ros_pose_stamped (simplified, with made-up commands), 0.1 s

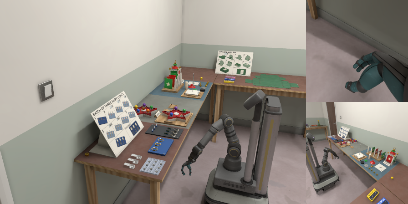R 380 224 377, -23 28 -93, 95 -16 -28, 37, tips 13 14 104, 20 64 105, 6 64 105. Base. Camera 26 1868 1640, 34 -87 -37, -93 -36 -1
pose: {position: {x: 0.3799, y: 0.2243, z: 0.3765}, orientation: {x: -0.762, y: -0.621, z: -0.002, w: 0.185}}
gripper: {position: 0.0372}
thumb: {thumb_x: 0.0128, thumb_y: 0.0141, thumb_z: 0.1044}
index: {index_x: 0.0199, index_y: 0.0639, index_z: 0.1051}
middle: {middle_x: 0.0055, middle_y: 0.0638, middle_z: 0.1055}
base: {forward: 0.0000, left: 0.0000, turn_left: 0.000}

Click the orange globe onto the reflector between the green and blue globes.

pose: {position: {x: 0.4182, y: 0.1957, z: 0.3212}, orientation: {x: -0.690, y: -0.698, z: -0.044, w: 0.187}}
gripper: {position: 0.0376}
thumb: {thumb_x: 0.0125, thumb_y: 0.0138, thumb_z: 0.1046}
middle: {middle_x: 0.0051, middle_y: 0.0638, middle_z: 0.1047}
base: {forward: 0.0000, left: 0.0001, turn_left: 0.000}
